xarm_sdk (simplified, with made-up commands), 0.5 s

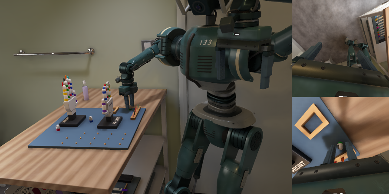R 175 -444 39, 0 0 -100, -93 -36 0, 32. L 352 386 373, 0 0 -100, 0 -100 0, 110. Base. Camera 891 771 552, -53 -78 -32, -81 58 -7
right.set_servo_cartesian([175.0, -443.7, 38.7, 179.8, -0.1, -68.7])
right.set_gripper_position(245)
left.set_servo_cartesian([352.5, 385.7, 373.2, -180.0, 0.0, 0.1])
left.set_gripper_position(850)
base.move(0.0, 0.0, 0.0)

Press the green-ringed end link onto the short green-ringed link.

right.set_servo_cartesian([175.0, -443.7, 35.7, 179.9, -0.2, -68.8])
right.set_gripper_position(0)
left.set_servo_cartesian([352.3, 385.8, 372.9, -180.0, 0.0, 0.1])
base.move(-0.2, 0.0, 0.0)
